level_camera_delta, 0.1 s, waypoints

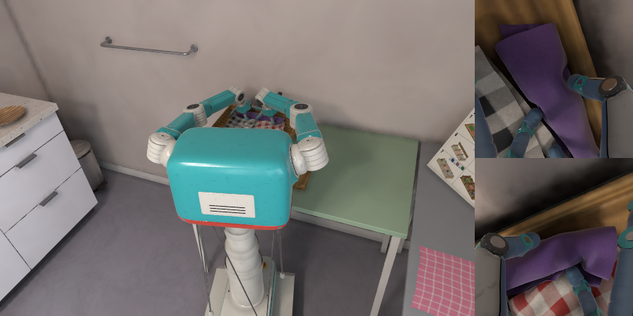R 100 1051 1647, 22 85 48, -1 50 -87, 42, tips 0 -28 123, 92 0 112, 0 27 123, -92 0 112. L -36 1055 1703, 22 85 48, 1 -49 87, 42, tips 0 28 123, 96 0 108, 0 -28 123, -92 0 112. Base. Camera 1095, -6 62 78, 100 9 0

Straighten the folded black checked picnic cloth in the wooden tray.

R497487494499500500501t500500500i504500496m500501500r497500497 L498487494500500501501t500500500i500500500m500500500r496500496 B500500500
